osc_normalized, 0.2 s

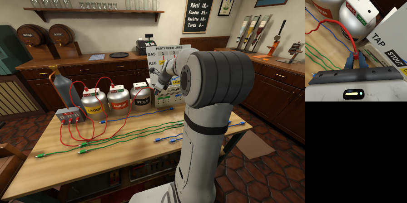R 610 -52 1010, 45 16 -88, 73 -63 25, 15. Base. Camera 8 128 1396, 78 -20 -60, -24 -97 0

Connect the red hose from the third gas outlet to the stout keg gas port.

[0.166, 0.187, 0.166, 0.265, -0.157, -0.173, 1.00, 0.000, 0.000, 0.000]
